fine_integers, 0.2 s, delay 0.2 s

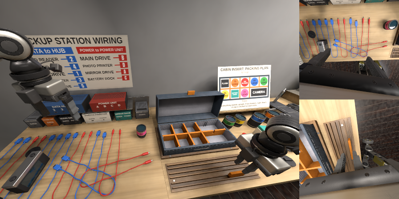R 345 -308 87, 0 0 -100, -95 -30 0, 22. L 330 351 273, 0 0 -100, 0 -100 0, 110. Base. Head 9 34. Camera 127 13 506, 82 12 -57, 15 -99 0
34550,-30759,8656,-25347,18550,12,2234,33022,35079,27257,31404,7,7,11000,0,0,0,1490,6014

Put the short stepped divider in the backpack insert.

34147,-31301,7994,-24974,19023,-13,2234,33022,35078,27255,31407,7,7,11000,0,-2,0,1466,6003
